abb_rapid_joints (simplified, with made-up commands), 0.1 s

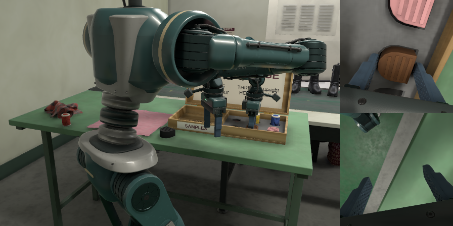R joints 85 27 -107 129 -106 79 -54, 282 -67 101, 2 -1 -100, 37 93 0, 82. L joints 82 -9 -118 40 -74 67 -11, 549 -31 33, 0 0 -100, -85 -53 0, 57. Torso joints 428. Base. Camera -447 -789 493, 57 76 -31, 80 -60 0
T_ROB_R: MoveAbsJ [85.2,27.3,-106.6,129.2,-106.1,78.8,-53.9], v10, fine, tool0;
T_ROB_R: g_MoveTo 82.2;
T_ROB_L: MoveAbsJ [81.9,-9.1,-117.7,39.7,-73.8,67.3,-10.9], v10, fine, tool0;
T_ROB_L: g_MoveTo 57.4;
Set_torso [428.4];
Set_base [0.0,0.0,0.0];

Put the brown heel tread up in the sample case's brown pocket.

T_ROB_R: MoveAbsJ [85.2,27.4,-106.5,129.0,-105.8,78.7,-54.2], v10, fine, tool0;
T_ROB_L: MoveAbsJ [81.4,-9.2,-117.6,38.5,-73.7,67.2,-11.9], v50, fine, tool0;
T_ROB_L: g_MoveTo 58.5;
Set_base [0.1,0.1,0.0];
